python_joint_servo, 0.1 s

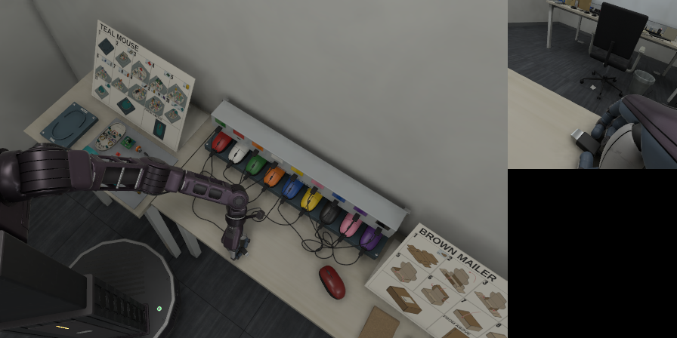R joints 22 29 122 48 96 70 -39, -25 -558 -2, -27 -31 -91, -75 66 0, 10, tips 15 23 91, 15 55 92, 5 36 62, -8 34 55, -18 33 49. Torso joints 797. Base. Camera -352 -513 1293, 43 -9 -90, -16 -99 2
arm.servo_j([0.380, 0.507, 2.127, 0.836, 1.680, 1.226, -0.684])
arm.gripper.move(0.010)
arm.move_thumb(0.015, 0.023, 0.091)
arm.move_index(0.015, 0.055, 0.092)
arm.move_middle(0.005, 0.036, 0.062)
arm.move_ring(-0.008, 0.034, 0.055)
arm.move_little(-0.018, 0.033, 0.049)
torso.move(0.797)
base.move(0.000, 0.000, 0.000)

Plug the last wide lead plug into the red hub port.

arm.servo_j([0.376, 0.509, 2.128, 0.825, 1.679, 1.227, -0.679])
arm.gripper.move(0.006)
arm.move_thumb(0.015, 0.024, 0.091)
arm.move_index(0.015, 0.050, 0.092)
arm.move_ring(-0.008, 0.034, 0.054)
arm.move_little(-0.017, 0.033, 0.049)
